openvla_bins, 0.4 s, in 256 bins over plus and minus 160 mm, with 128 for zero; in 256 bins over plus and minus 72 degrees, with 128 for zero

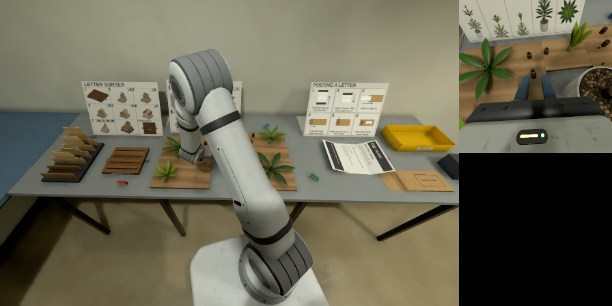R -128 -16 893, 7 -6 100, 100 3 -7, 25. Base. Camera 739, 0 -66 -75

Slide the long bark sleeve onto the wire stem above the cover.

125 130 139 131 128 132 58 128 128 128
